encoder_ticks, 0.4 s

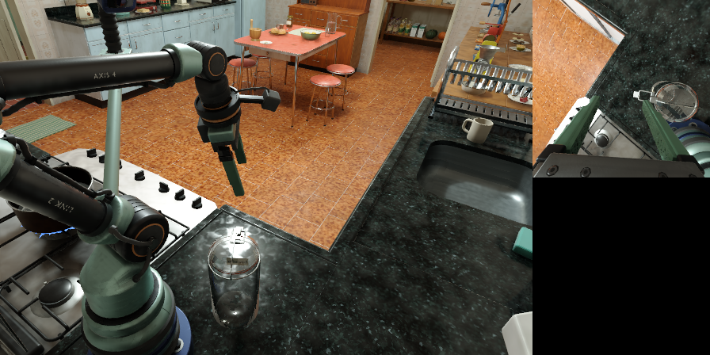R joints -39 -40 137 66 -127, 207 166 273, 23 19 -95, -22 -95 -24, 70. Camera 126 -342 627, 21 79 -58, 97 -23 4
1607,1593,3607,2796,604,70

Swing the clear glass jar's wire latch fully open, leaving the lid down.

1609,1582,3537,2863,603,80
